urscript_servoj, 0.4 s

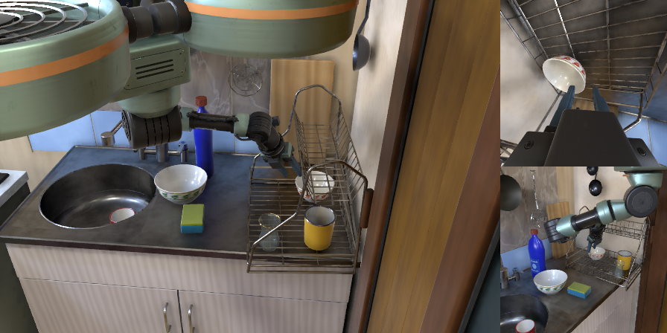R joints -76 70 105 121 -35 -68 91, 517 74 111, 58 6 -81, -47 84 -27, 34. Torso joints 664. Camera -280 -706 809, 54 66 -52, 77 -63 0
servoj([-1.3244, 1.2214, 1.8401, 2.1069, -0.6038, -1.1890, 1.5920])
rq_move(147)
set_torso([0.664])

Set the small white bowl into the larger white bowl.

servoj([-1.3011, 1.2095, 1.8389, 2.0779, -0.5885, -1.1890, 1.5799])
